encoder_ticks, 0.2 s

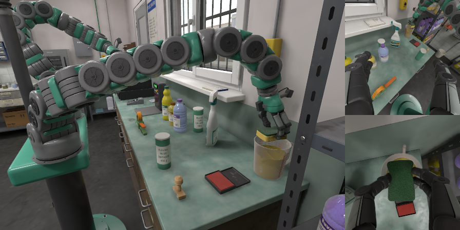R joints 63 22 -20 1 18 28 79, 769 -614 178, 32 -6 -94, -20 -98 0, 38, tips 0 -29 146, 12 26 147, -12 27 147. L joints 7 -8 7 37 64 14 -3, 416 8 397, 51 -71 -49, -75 -65 16, 126, tips 0 75 145, 12 -74 147, -12 -74 147. Camera 201 -1011 464, 38 86 -34, 91 -42 -4
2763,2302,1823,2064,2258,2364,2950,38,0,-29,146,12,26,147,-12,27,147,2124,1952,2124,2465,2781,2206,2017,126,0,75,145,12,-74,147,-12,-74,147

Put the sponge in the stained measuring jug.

2760,2304,1821,2071,2251,2349,2947,23,0,-24,145,12,23,147,-12,23,147,2123,1952,2123,2465,2781,2206,2018,126,0,75,145,12,-74,147,-12,-74,147
